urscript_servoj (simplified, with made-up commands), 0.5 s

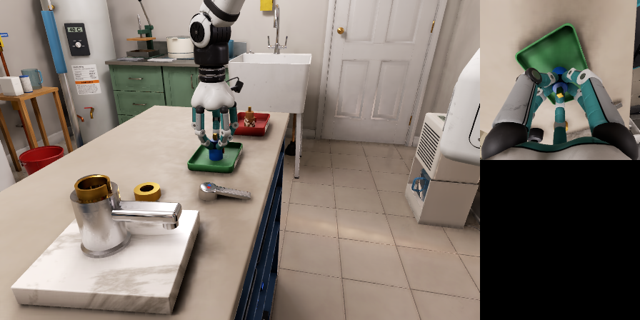R joints 2 50 92 0 37 -129, 635 -17 50, 0 0 -100, -60 80 0, 21, tips 0 -18 146, 18 -6 147, 11 15 147, -11 15 146, -18 -5 147. Torso joints 758. Base. Camera 150 504 333, 56 -71 -43, -79 -61 -1
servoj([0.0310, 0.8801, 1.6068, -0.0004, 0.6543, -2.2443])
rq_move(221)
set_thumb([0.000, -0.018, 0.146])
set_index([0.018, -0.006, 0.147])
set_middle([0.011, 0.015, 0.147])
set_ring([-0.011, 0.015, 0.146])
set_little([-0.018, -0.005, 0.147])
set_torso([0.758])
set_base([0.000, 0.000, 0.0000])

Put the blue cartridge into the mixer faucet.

servoj([0.0316, 0.8052, 1.6298, -0.0005, 0.7059, -2.2447])
rq_move(246)
set_thumb([0.000, 0.007, 0.129])
set_index([-0.018, 0.006, 0.118])
set_middle([-0.011, -0.015, 0.119])
set_ring([0.009, -0.013, 0.121])
set_little([0.018, 0.006, 0.118])
